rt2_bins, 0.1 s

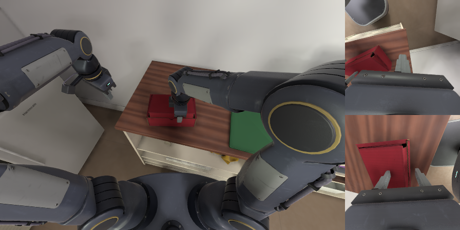R 409 -30 906, 18 0 -98, -98 2 -18, 69. L 419 255 1003, 14 0 -99, 51 86 7, 0. Base. Head 0 55. Camera 45 1 1407, 57 0 -82, 0 -100 0

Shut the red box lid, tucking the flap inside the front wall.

0 127 128 124 128 128 128 97 128 128 128 128 128 128 255 128 128 128 128 128
